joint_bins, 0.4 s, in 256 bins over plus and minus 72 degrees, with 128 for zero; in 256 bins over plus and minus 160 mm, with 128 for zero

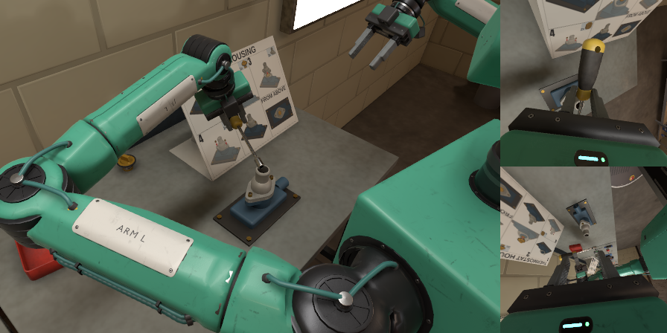R joints 104 71 -79 110 135 -79 -44, 487 -260 364, 0 71 -71, -100 1 1, 56. L joints 93 37 -80 107 -82 75 60, 565 47 242, 11 -42 -90, -22 -90 39, 27. Torso joints 596. Base. Camera -11 444 738, 58 -46 -67, -57 -82 6

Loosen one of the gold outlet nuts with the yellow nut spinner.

129 107 125 128 120 143 143 130 119 129 140 132 132 119 59 0 129 128 128 128
